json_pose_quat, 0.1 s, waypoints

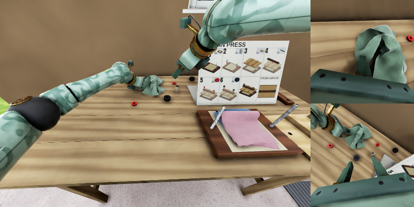R 638 -124 189, 58 20 -79, 65 -69 30, 56. L 806 63 17, 63 -28 -73, -41 -91 1, 0. Base. Head -3 41. Camera 244 -4 364, 75 -4 -66, -5 -100 0
{"right": {"position": [0.638, -0.124, 0.189], "rotation": [0.029, 0.861, 0.390, 0.326], "gripper": 0.056}, "left": {"position": [0.806, 0.063, 0.017], "rotation": [0.080, 0.909, -0.192, 0.362], "gripper": 0.000}, "base": [0.000, 0.000, 0.000], "head": [-0.050, 0.721]}

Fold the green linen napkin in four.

{"right": {"position": [0.639, -0.125, 0.188], "rotation": [0.032, 0.863, 0.386, 0.324]}, "left": {"position": [0.797, 0.084, 0.017], "rotation": [0.078, 0.911, -0.192, 0.356]}, "base": [0.001, 0.000, 0.000], "head": [-0.045, 0.720]}
